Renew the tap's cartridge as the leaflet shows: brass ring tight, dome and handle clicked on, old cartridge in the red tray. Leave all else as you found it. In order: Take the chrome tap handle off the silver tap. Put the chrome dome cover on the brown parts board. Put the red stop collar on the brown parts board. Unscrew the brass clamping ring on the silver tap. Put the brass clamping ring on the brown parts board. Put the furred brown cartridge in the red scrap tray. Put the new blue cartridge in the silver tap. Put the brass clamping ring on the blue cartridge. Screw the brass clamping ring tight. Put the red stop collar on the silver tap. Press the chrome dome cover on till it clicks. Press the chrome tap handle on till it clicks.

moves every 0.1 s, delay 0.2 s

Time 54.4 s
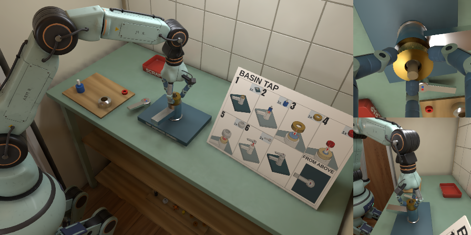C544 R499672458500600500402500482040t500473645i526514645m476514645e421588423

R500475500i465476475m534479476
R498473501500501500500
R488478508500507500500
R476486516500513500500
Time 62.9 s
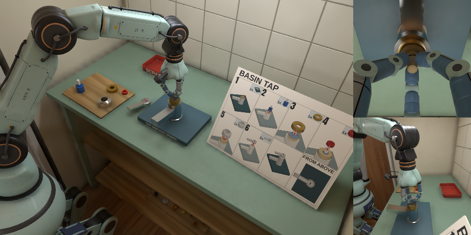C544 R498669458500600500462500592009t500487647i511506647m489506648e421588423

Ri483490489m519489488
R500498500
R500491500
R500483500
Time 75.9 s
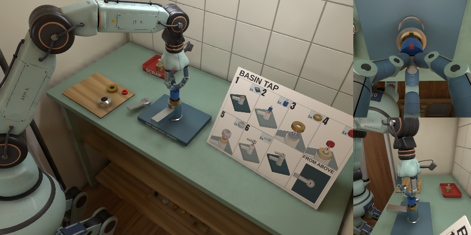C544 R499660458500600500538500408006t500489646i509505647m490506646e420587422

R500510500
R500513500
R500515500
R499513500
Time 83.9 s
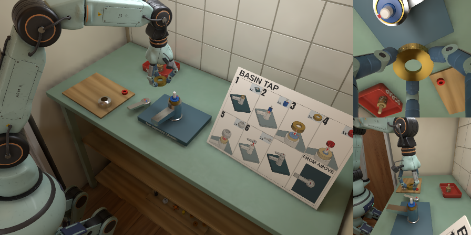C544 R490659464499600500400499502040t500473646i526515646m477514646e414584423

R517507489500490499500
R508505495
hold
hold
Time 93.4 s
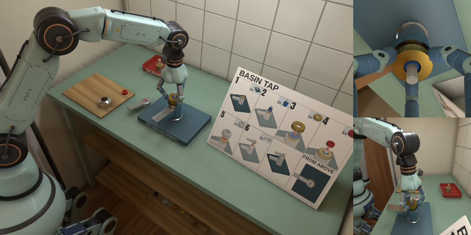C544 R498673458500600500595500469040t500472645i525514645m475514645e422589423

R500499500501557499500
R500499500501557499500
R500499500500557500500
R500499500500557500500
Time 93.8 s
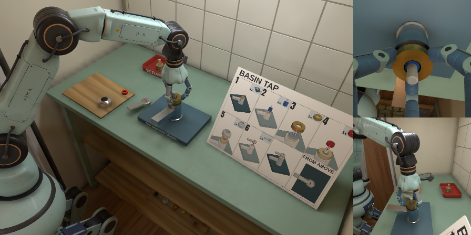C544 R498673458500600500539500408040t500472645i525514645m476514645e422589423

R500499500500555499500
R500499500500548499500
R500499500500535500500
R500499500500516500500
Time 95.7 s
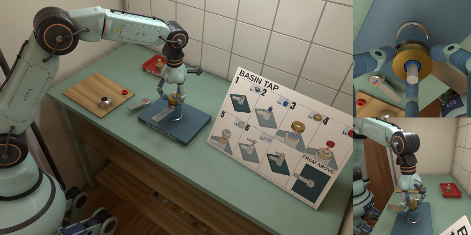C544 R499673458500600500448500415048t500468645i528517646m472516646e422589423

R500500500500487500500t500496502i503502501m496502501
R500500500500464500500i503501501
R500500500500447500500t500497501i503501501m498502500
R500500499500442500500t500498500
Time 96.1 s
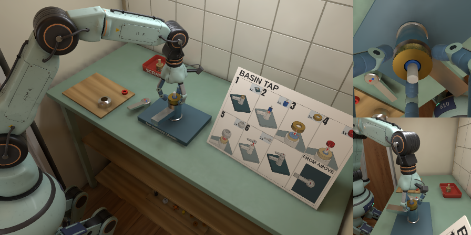C544 R499673458500600500471500404055t500464647i531518646m469518647e422589423

R500500499499441500500
R500500500499441500500
R500500501500442501500
R500500500500442501500
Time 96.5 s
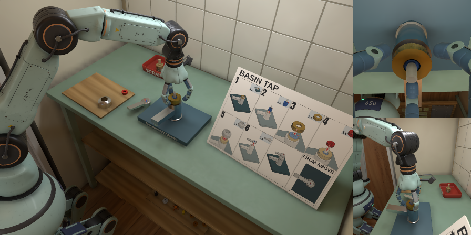C544 R499673458500600500556500417058t500463647i532518647m468519647e421588423

R500500500500442500500
R500500500499441500500
R500500500499441500500
R500500500500441500500
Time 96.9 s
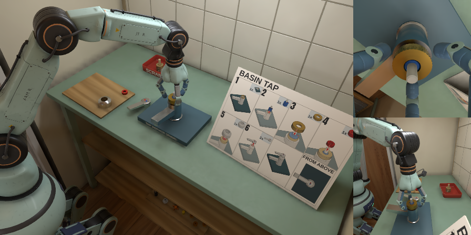C544 R498673458500600500600500490059t500463647i532518647m468519647e422589423

R500500500500442500500
R500500500499442500500
R500500500499442500500
R500500500499442501500
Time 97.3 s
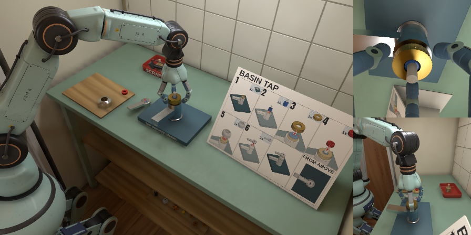C544 R499673458500600500570500571059t500463647i532518647m468519647e421588423

R500500500499442501500
R500500500500442500500
R500500500500441500500
R500500500500442500500
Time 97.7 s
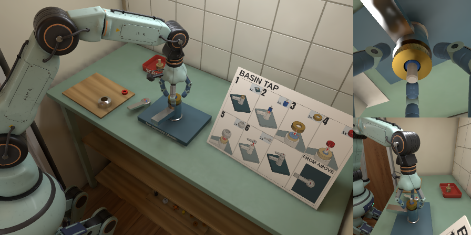C544 R499673458500600500489500599059t500463647i532518647m468519647e422589423

R500500500499441500500t500503499i496498499m503498499
R500500500499442500500t500507498i491495497m509495498
R500500500500455500500t500505500i495498500m504497500
R500500500500478500500t500503501i497498501m503498501
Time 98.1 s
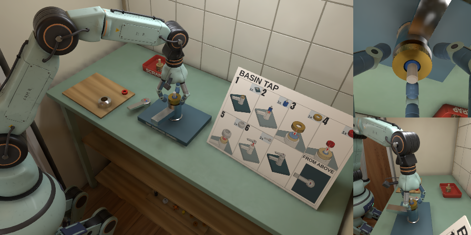C544 R499673458500600500416500555052t500465646i529517646m471517646e422589423

R500500500t500502501i502501501m498501501
Rt500504500
Rt500505500i502501500
Rt500506499i492495498m508495498
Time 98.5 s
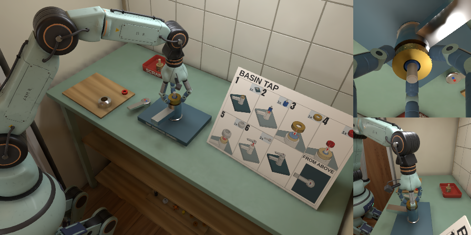C544 R499673458500600500407500538048t500469647i528516646m472516646e422589423

Rt500518493i476486490m524486490
Rt500529485i464479478m536479478
Rt500532482i463479474m537479474
Rt500531483i464479475
R499500501500510500500m536478475
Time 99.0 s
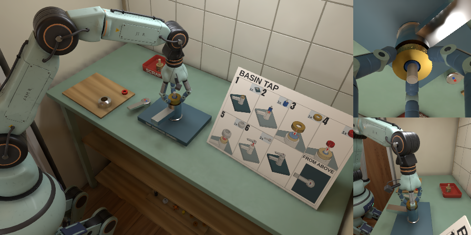C544 R499673458500600500407500538041t500472646i524514646m475515646e422589423

R499499501500527500500
R499499500500541500500
R500500500501552500500
R500500500501555500500
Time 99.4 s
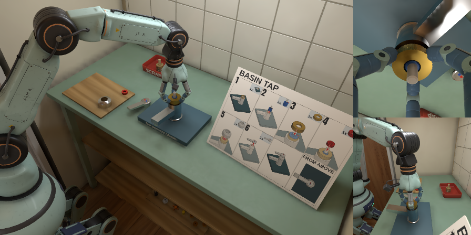C544 R499673458500600500421500561040t500472646i525513645m476516645e422589423

R499499500500557500500t500530484i463481475m534476475
R500499501500558500500
R500500501501556499500
R500500500501557499500
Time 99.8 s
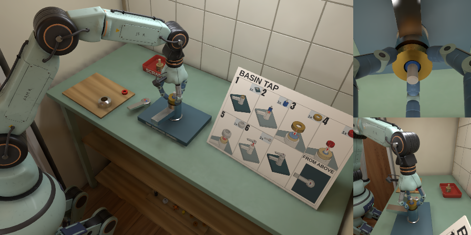C544 R498673458500600500492500600040t500472646i525513645m476515645e422589423

R500499500500558500500
R500499500500558500500
R500500500501557500500
R500500500501557499500
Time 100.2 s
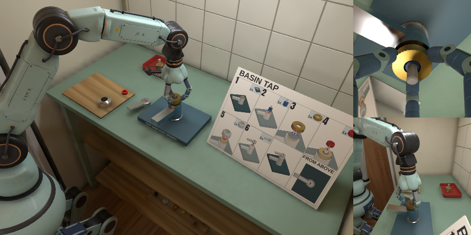C544 R498673458500600500570501571040t500472646i524514645m475515645e422589423

R500499500500557500500
R500499500500557500500m534475475
R500500500501557499500
R500499500501557499500
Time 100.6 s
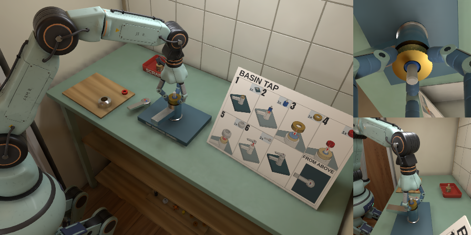C544 R498673458499600500600501493040t500472646i524514645m475515645e422589423

R500499499500557500500
R500500499500556500500
R499500500500557500500
R499499500500554500500
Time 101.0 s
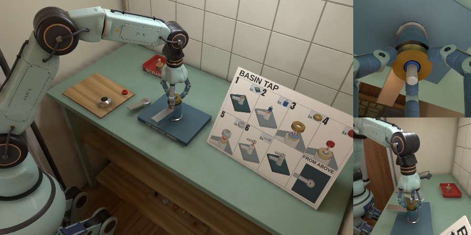C544 R499673458500600500560500420040t500472646i524514645m475514645e422589423

R499499500500548499500
R499499500500536499500
R499499500500516500500
R499500500500504500500
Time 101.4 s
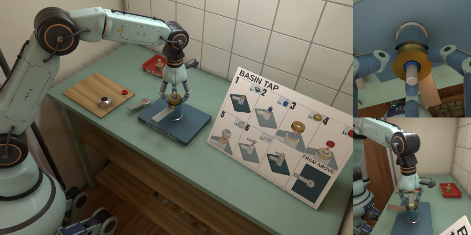C544 R499673458500600500489500401040t500472646i524514645m475514645e422589423

hold
R499499500
Rt500516494i480488491m519486491
Rt500501500i499500500m501500500
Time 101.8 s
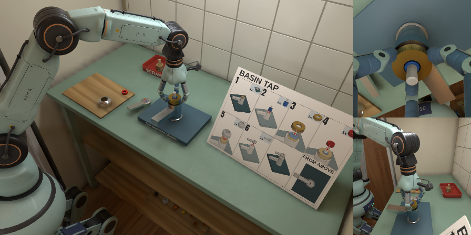C544 R499673458500600500480500402043t500470646i526514646m474515646e422589423

Rt500498500i502501500m498501500
Rt500496500i503502500m497502500
Ri503502500m497502500
Rt500497500m497501500
hold
Rt500498500i502501500m498501500
R500500500500487500500t500497500i503502500m497502500
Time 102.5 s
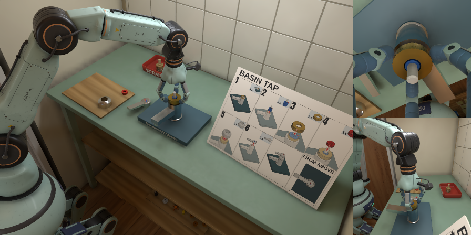C544 R498673458500600500481500402051t500466646i529516646m471517646e421588423

R500500500500464500500t500497500
R500500500500449500500
R500500500500444500500i501501500
R500500500499443500500
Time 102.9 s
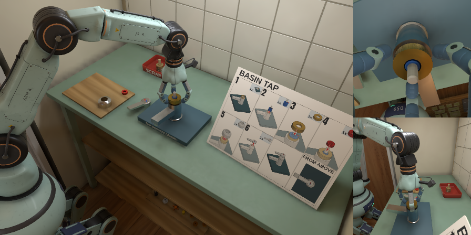C544 R498673458500600500527500404057t500463646i532518646m468518646e421588423

R500500500499443500500
R500500500499443501500
R500500500499443501500
R501500500500443500500
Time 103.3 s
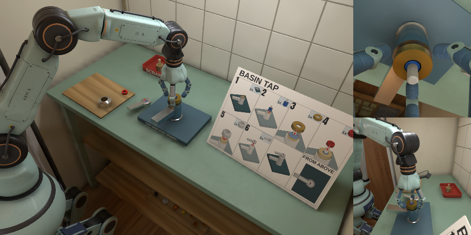C544 R498673458500600500591500458058t500463646i532519646m468519646e421588423

R500500500500442500500
R500500500500442500500
R500500500499443500500
R500500500499443500500
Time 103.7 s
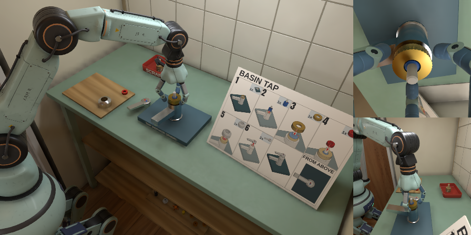C544 R498673458500600500591500541058t500463646i532519646m468519646e421588423

R500500500499443501500
R500500500499443501500
R500500500500442500500
R500500500500443500500
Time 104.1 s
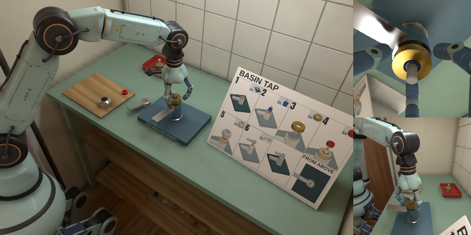C544 R498673458500600500528500596058t500463646i532519646m468519646e422589423

R500500500499444500500
R500500500499443500500
R500500500500443500500
R500500500500443500500t500502500i497498500m503498500
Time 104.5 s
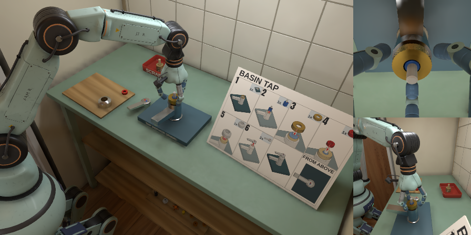C544 R498673458500600500445500584058t500463646i532519646m468519646e422589423

R500500500500443500500t500509498i489493497m511494497
R500500500499456500500t500504500i496498500m503498500
R500500500499479500500t500504501i497498501m503499501
Rt500498501i501500501m499501501
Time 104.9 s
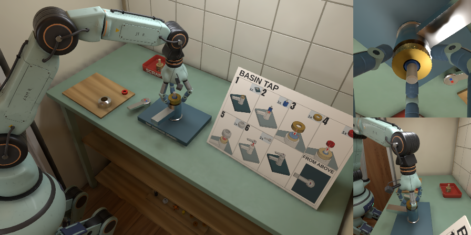C544 R498673458500600500402500520045t500469645i526515645m473515645e422589423

Rt500512496i484490494m516491494
Rt500526489i469482482m531482483
Rt500533484i462478474m537478475
R500500500501509500500
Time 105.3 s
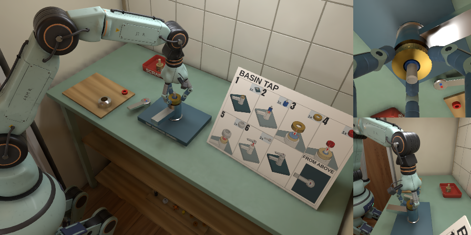C544 R498673458500600500401500515042t500470646i525514646m476514645e422589423

R500500500501527500500t500530484m535479476
R500500500500542500500
R500500500500551500500m534477476
R500500500500555500500t500530485i463481475
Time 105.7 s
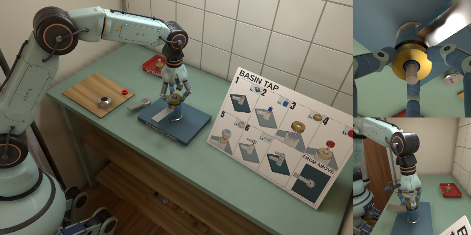C544 R498673458500600500413500549040t500471645i525513645m477516645e422589423

R500500500501557500500
R500500500501557500500
R500500500500557500500
R500500500500558500500
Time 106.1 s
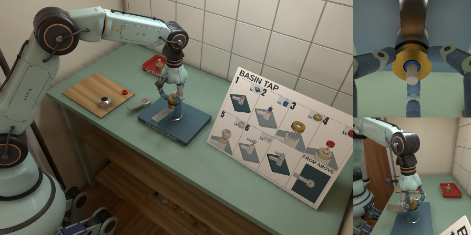C544 R499673458500600500479500598040t500471645i524513645m477516645e422589423

R500500500500557499500i463481475m534476476
R500500500501557499500
R500500500501556500500
R500500500501557500500
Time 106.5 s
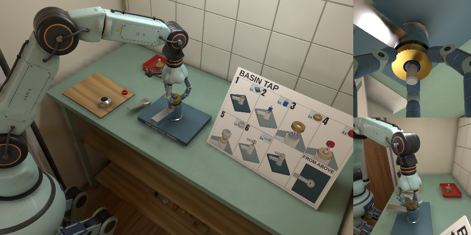C544 R499673458500600500560500580040t500471645i524514645m476515645e422589423

R500500500500558500500
R500500500500557500500
R500500500501557500500t500529485i463480475m534475475
R499500500501557499500
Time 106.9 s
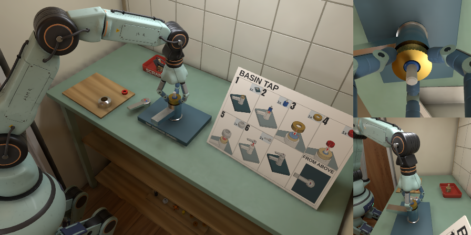C544 R499674458500600500600500506040t500472645i524514645m476515645e422589424

R499500500500557500500
R499500500500557500500
R499500500500557500500
R499499500501554500500
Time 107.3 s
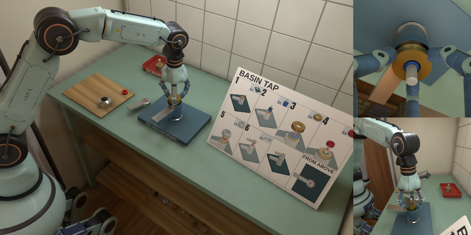C544 R499674458500600500570500428040t500472645i524514645m476515645e422589423

R499500500501548500500
R499500500500535499500
R499499500499516500500
R499499500500504500500
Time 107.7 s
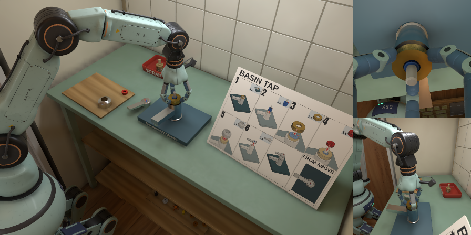C544 R499674458500600500508500400040t500471645i524514645m476515645e422589423

hold
hold
R499500500500506500500
R499500500500511500500
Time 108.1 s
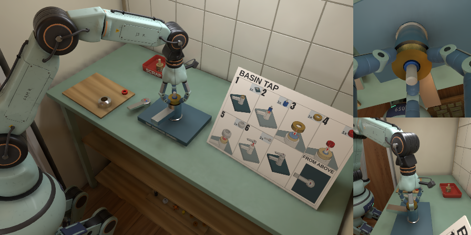C544 R499674458500600500504500400040t500471645i524514645m476515645e422589423

R499499500500513500500
R499499501500512500500
R499500501500512500500
R500500500500512500500
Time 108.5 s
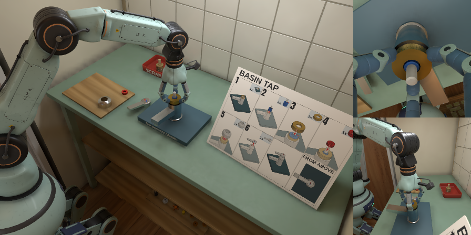C544 R499674458500600500487500401040t500472645i525513645m477516645e422589423

R500499500500511500500i461483474m533474475
R499499500500510500500
R499500501500509500500i461484475m532472475
R500500501500509500500
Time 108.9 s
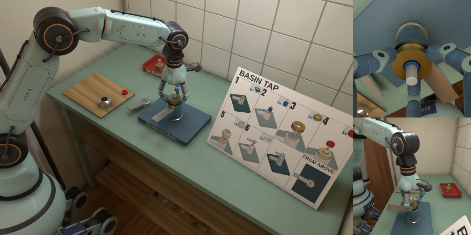C544 R499674458500600500472500404040t500472645i525512645m477516645e422589423

R500499500500509500500
R500499500500509500500
R499500501500508500500i460485475m531471475
R499500501500508500500
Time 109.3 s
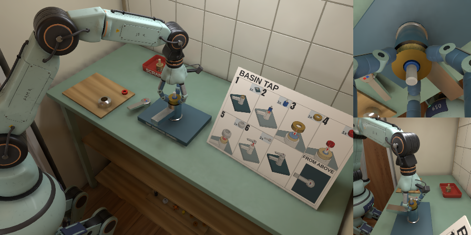C544 R499674458500600500460500408040t500472645i525512645m477517645e422589423

R500499500500508500500i459487475m530470475
R500499500500508500500
R499500501500507500500i459488475m530468475
R499500501500507500500
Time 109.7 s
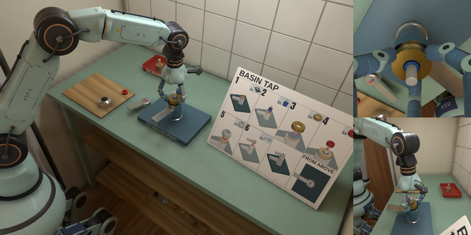C544 R499674458500600500452500413040t500472645i525510645m478518645e422589423

R499499501500507500500i458490475m529466474
R499499501500506500500
R499500501500506500500
R499500501500507500500i458492475m528465474
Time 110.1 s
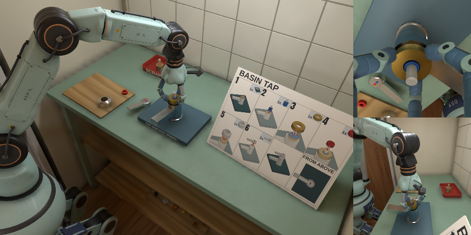C544 R499674458500600500446500416040t500472645i526510645m478518645e422589423

hold
hold
Rt500523490i465491481m525471480
Rt500508497i488497496m509491496
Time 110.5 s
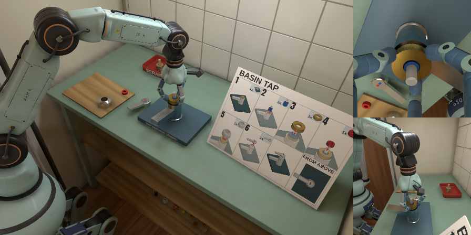C544 R499674458500600500442500418040t500471645i525510645m478518645e422589423

Rt500499500i501500500m500501500
Rt500497500i503501500m498502500
Rt500495500i503502500m495502500
R500500500t500493501i504506501m492500501
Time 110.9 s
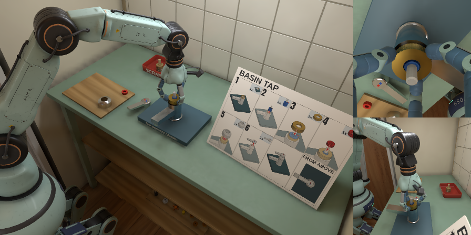C544 R498674458500600500441500419045t500469645i529511646m478520645e422589423

Rt500495501i504507501m492499501
Ri503506501
R500498500t500497500i503504500m495500500
R500491500t500497500m496500500
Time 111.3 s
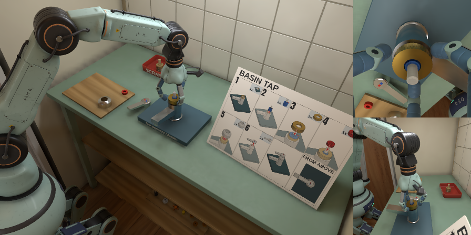C544 R498674458500600500441500420057t500463646i532517647m470519646e422589423

R500482500
R500472500
R499467501500497500500t500505500i495497500m505497500
R493475505500484500500t500502500i496498499m503498500
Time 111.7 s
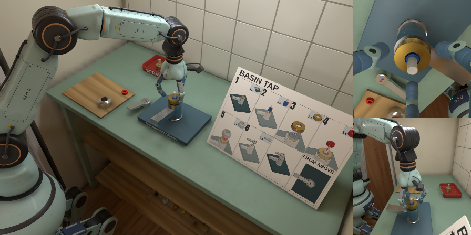C544 R498666458500600500441500420062t500461646i534519647m466519646e420588423

R486486510500469500500t500513497i483491495m517491495
R478494516500456500500t500504500i496498500m504498500
R473500519499449500500t500503501i498499501m503499501
R471504521499445500500t500501502i501501503m499501503
